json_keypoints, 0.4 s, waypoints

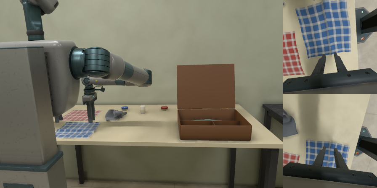R 463 -36 76, 0 1 -100, -100 -1 0, 35. L 461 188 74, 0 -1 -100, -100 0 0, 35. Base. Camera -785 -544 535, 96 14 -23, 13 -99 -4
{"right": {"points": [463.4, -37.5, 195.7, 490.5, -35.4, 75.6, 435.2, -36.1, 75.9]}, "left": {"points": [460.8, 189.1, 194.3, 433.5, 187.6, 74.2, 488.8, 187.8, 74.3]}, "base": [0.0, 0.0, 0.000]}

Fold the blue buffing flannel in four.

{"right": {"points": [467.0, -35.8, 169.8, 501.5, -33.7, 49.6, 431.3, -34.5, 49.9]}, "left": {"points": [464.1, 189.9, 169.4, 429.8, 188.3, 49.3, 499.1, 188.6, 49.5]}}
